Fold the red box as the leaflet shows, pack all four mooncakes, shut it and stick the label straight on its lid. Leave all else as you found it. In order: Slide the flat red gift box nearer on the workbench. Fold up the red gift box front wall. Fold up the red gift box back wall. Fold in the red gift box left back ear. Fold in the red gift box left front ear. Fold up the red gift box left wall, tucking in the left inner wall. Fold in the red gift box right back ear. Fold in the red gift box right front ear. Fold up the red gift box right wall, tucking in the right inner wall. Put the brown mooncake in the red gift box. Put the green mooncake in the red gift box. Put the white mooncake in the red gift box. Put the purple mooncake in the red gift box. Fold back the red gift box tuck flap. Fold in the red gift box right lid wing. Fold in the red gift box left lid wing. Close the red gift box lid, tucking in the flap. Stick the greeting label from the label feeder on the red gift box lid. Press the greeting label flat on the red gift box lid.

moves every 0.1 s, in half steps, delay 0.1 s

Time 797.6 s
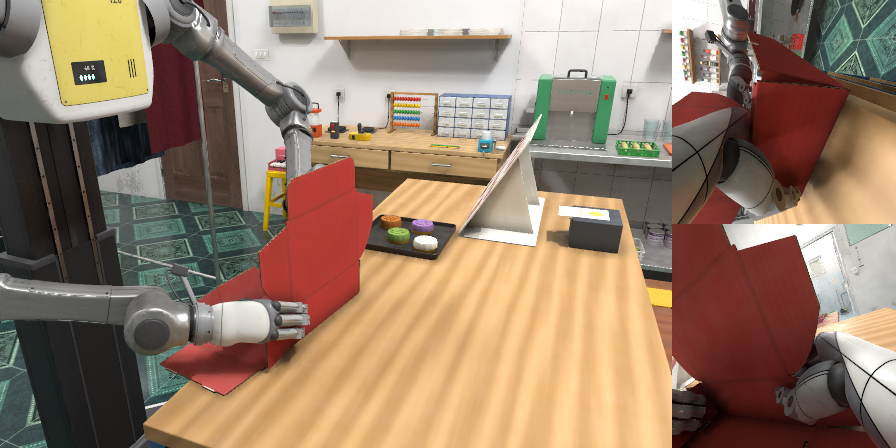C521 R479616446551546573586474456000t521560628i524574635m507569635r488565631e349576412 L502622493558571460554503584023t516468634i525426635m507430635r489433631e467549609

Rt501516490 L499504502507498490500t501496500i500499500r500501500
Rt501516490 L497504501506500492500t501496500
Rt501516490 Lt501496500
Rt501516490 Lt500497499i500502500m500502500r500497500
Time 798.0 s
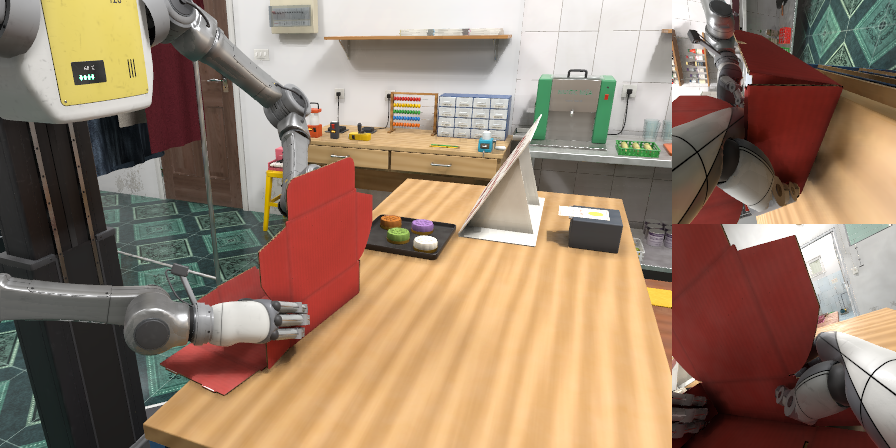C521 R479616446551546573586474456000t521560628i524574635m507569635r488565631e349576412 L502622493564567463554495584021t516464634i525425635m507428635r489434632e466551609

Rt501516490 Lt502483494i499510498m500506498
Rt501516490 Lt503471487i498517495m500509496
Rt501516490 Lt504467484i498518494m499510496r500501499
Rt501516490 Lt503470486i499515495m499508497r500503499
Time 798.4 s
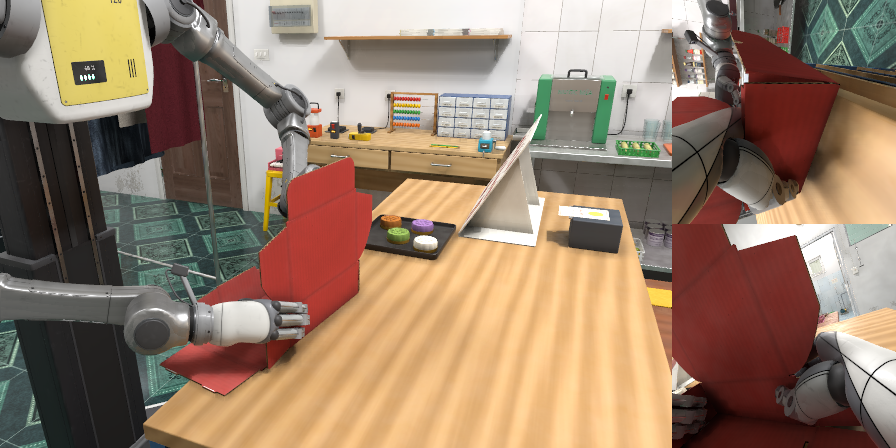C521 R479616446551546573586474456000t521560628i524574635m507569635r488565631e349576412 L502623494564567463554494584014t517460633i524429635m507431634r489432632e466551609

Rt501516490 L496496498493500506500t501486495i500505499m500502499r500501500
Rt501516490 L496492498484500517500t499506502i501494502m500497502
Rt501516490 L496494498485502513500t500492497i500502500m500501500
Rt501516491 L499498497497502501500t502477490i499510497m500505498
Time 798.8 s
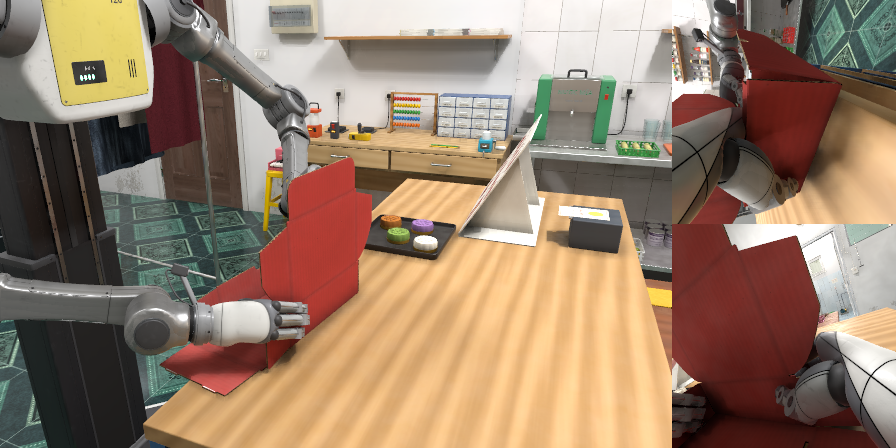C521 R479616446551546573586474456000t521560628i524574635m507569635r488565631e349576412 L502622494561569461553501585012t517460633i524431634m506432634r489433631e465551610

Rt501516491 L497502497507502490500t504467484i498517494m500509496r500501500
Rt501516490 L496502494510500487500t503469485
Rt501516490 L496502494508500491500t503470485m500508497
Rt501516490 Lt503470485
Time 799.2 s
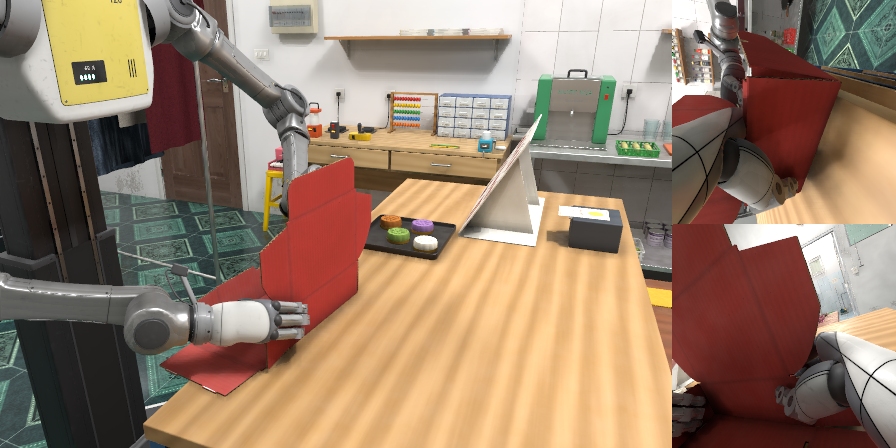C521 R479616446551546573586474456000t521560628i524574635m507569635r488565631e349576412 L502622494563568462553497585008t517458633i524433634m506434634r489434631e465551609

Rt501516490 Lt503470486
Rt501516490 Lt503471486
Rt501515490 Lt503470486
Rt501515490 L495500496496500498500t502479491i499509497m500504499
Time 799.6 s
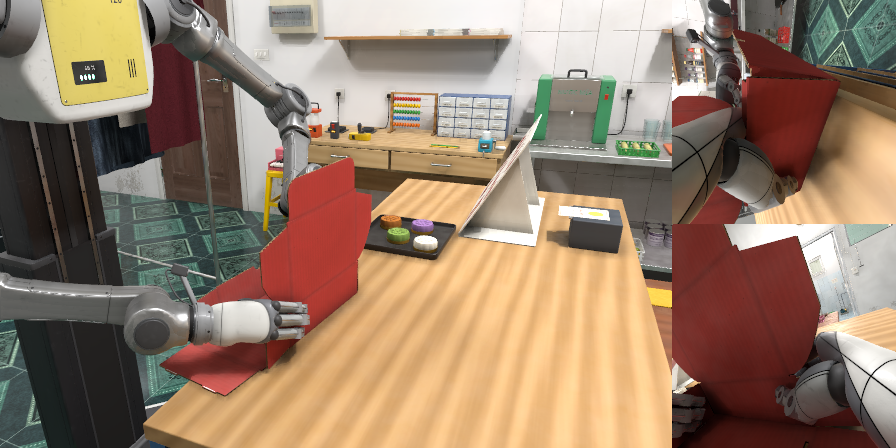C521 R479616446551546573586474456000t521560628i524574635m507569635r488565631e349576412 L502622494564568464553495585007t517457633i524434633m507435633r489434631e466550609

Rt501515491 L493496497488500508500t500495498i500501500m500499500
Rt501516491 L492494499483500514500t500498500i501496502m500498502r500502500
Rt501516491 L493496497490500507500t501483494i500503500m500502500
Rt501516491 L495500496502500495500t503470486i499511496m499506498
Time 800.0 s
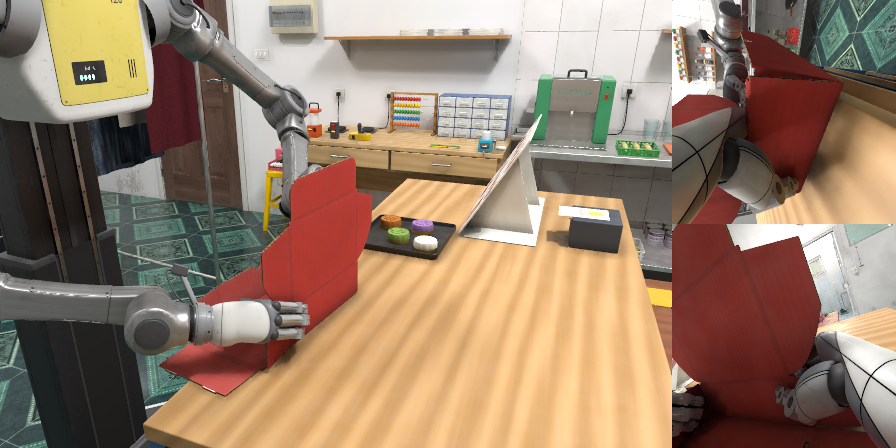C521 R479616446551546573586474456000t521560627i524574635m507569635r488565631e349576412 L501622494560569460553503585008t517459633i524436633m507435634r489434631e464551610

Rt501516490 L496502494509500489500t504467484i498514495m499508497
Rt501516490 L494502493509500489500t504468484m499508497r500506498
Rt501515490 L494502493506502492500t504468484i499512495
Rt501515490 Lt503468484i499513495m500507497
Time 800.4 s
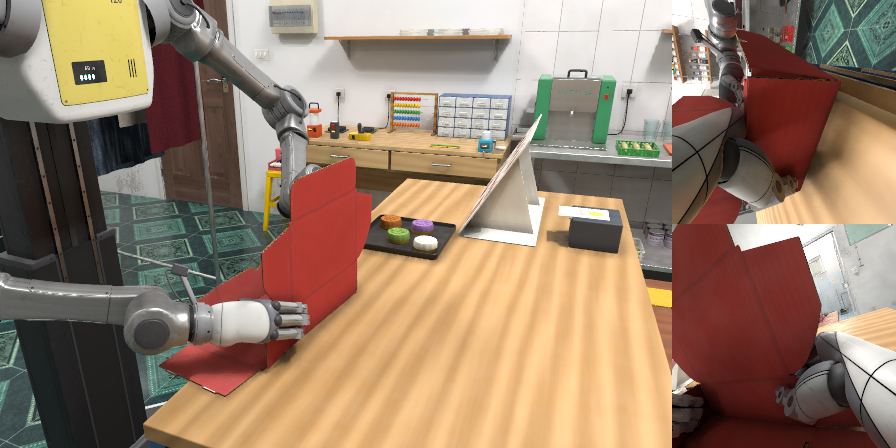C521 R479616446551546573586474456000t521560628i524574635m507569635r488565631e349576412 L501622494564568464552496585004t517457633i523437633m506437634r489436631e465551610

Rt501515491 Lt504467484i499512495
Rt501515491 Lt504467483r500503499
Rt501516491 L495500496497500501500t502476490i499509497m500504498r500502499
Rt501516491 L495498498489498510500t500493497i500503499m500501499r500501500
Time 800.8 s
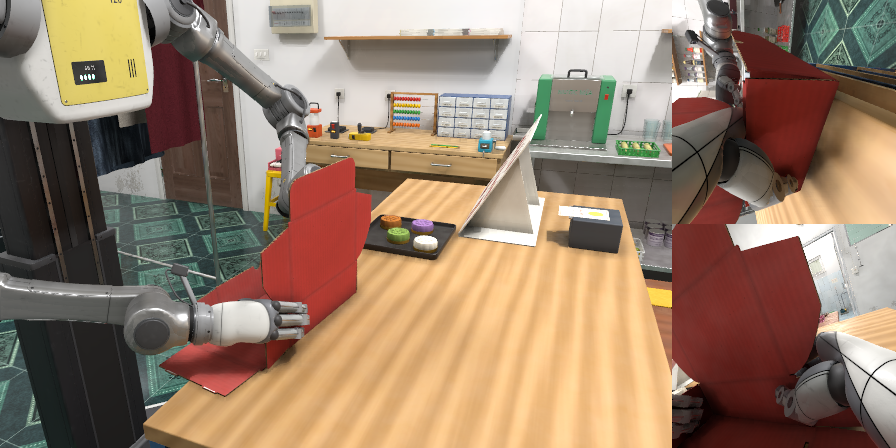C521 R479616446551546573586474456000t521560627i524574635m507569635r488565631e349576412 L501622494565567464553494585004t517457633i524437633m506437634r489438631e465551609

Rt501516491 L494496499484498517500t500495499i501498501m500499501r500501500
Rt501516490 L493496497490500507500t502481493i500504499m500503499r500502499
Rt501516490 L495500496502500495500t504467485i499511496m500507498r500505498
Rt501516490 L496502494509500489500t505464482i498514494m500508496
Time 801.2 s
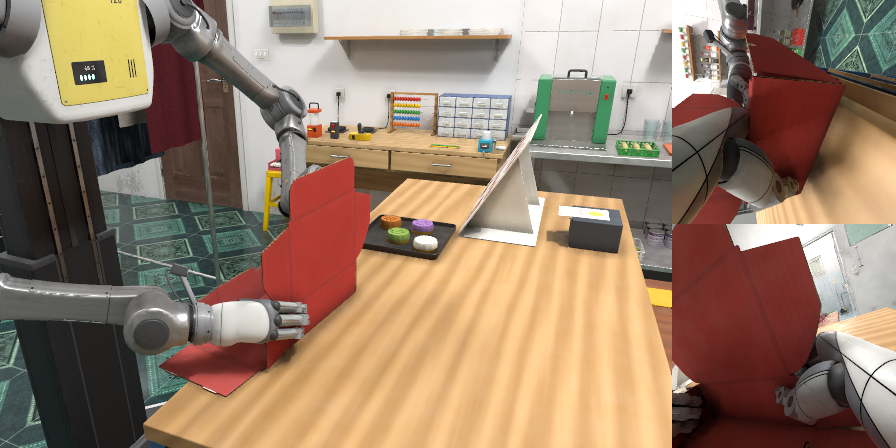C521 R479616446551546573586474456000t521560628i524574635m507569635r488565631e349576412 L500622494560569460552504585006t517459634i524437634m506437634r489437632e463552611

Rt501516490 L496502494510500487500t505465482m500508496
Rt501515491 L496502494t504466482
Rt501515491 Lt504466483
Rt501515490 Lt504466483
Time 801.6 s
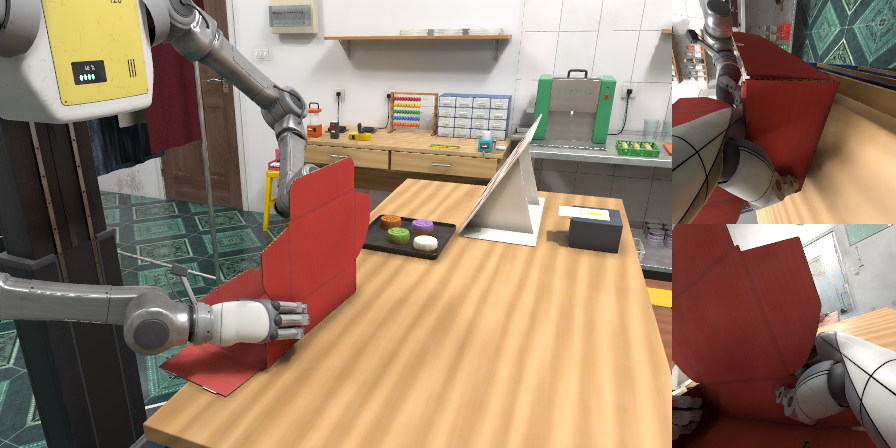C521 R479616446551546573586474456000t521560628i524574635m507569635r488565631e349576412 L501622494565567465552495585004t517457634i524438633m507438634r489438631e464552610

Rt501516490 Lt504466483
Rt501516491 L498502495499500497500t504469485i499511496m499506498
Rt501516491 L497508497495502487500t503475489i499508497m500505498r500503499
Rt501516491 L496514498492502479500t502479491i500505498m500503499r500502499
Rt501516490 L496514500494500484500t502482493i500504499
